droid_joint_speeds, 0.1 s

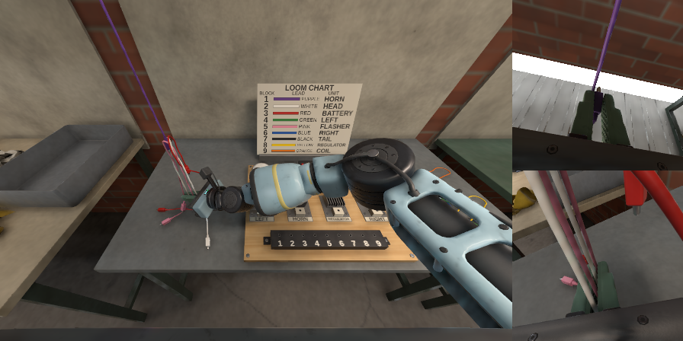R joints 111 -3 -122 79 148 15 132, 521 226 90, 33 86 -38, 93 -36 1, 3. L joints 155 33 -59 87 28 -66 49, 485 221 909, 87 1 50, -1 100 0, 11. Torso joints 430. Base. Head 0 45. Camera 183 0 543, 71 0 -70, 0 -100 0

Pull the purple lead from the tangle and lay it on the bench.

[0.05, -0.20, -0.27, -0.30, 0.27, -0.33, 0.04, 0.94, 0.00, -0.01, 0.00, 0.00, 0.00, 0.00, 0.00, 1.00, 0.000, 0.000, 0.000, 0.00, 0.00, 0.00]
